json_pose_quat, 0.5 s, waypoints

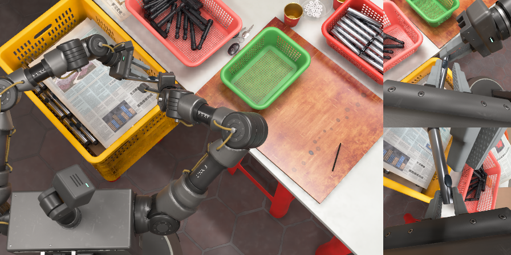R 539 -244 189, 66 26 -70, 74 -11 66, 22. L 547 -196 247, -7 -69 -72, -99 16 -5, 23. Camera -242 -405 1867, 34 3 -94, -1 -100 -4
{"right": {"position": [0.539, -0.244, 0.189], "rotation": [0.155, 0.655, 0.650, 0.352], "gripper": 0.022}, "left": {"position": [0.547, -0.196, 0.247], "rotation": [0.266, 0.594, -0.714, 0.259], "gripper": 0.023}}

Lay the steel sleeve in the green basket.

{"right": {"position": [0.551, -0.296, 0.184], "rotation": [0.149, 0.749, 0.542, 0.350], "gripper": 0.000}, "left": {"position": [0.548, -0.172, 0.296]}}
